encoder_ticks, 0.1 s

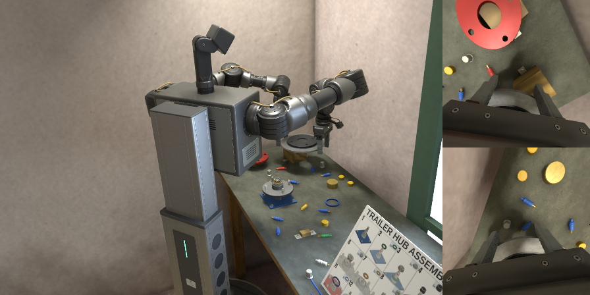R joints 99 29 -115 91 -71 7 63, 561 -255 120, 0 -2 -100, -100 1 0, 70. L joints 96 -14 -112 58 -74 17 73, 563 -45 120, 0 2 -100, 100 0 0, 70. Torso joints 744. Base. Camera -1089 -874 971, 73 53 -43, 55 -83 -9
3178,2375,744,3088,1242,2129,2763,70,3136,1890,769,2712,1210,2238,2881,70,744,0,0,2048

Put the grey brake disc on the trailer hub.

3181,2371,753,3096,1248,2137,2767,70,3139,1888,782,2719,1219,2232,2894,69,744,-6,0,2049
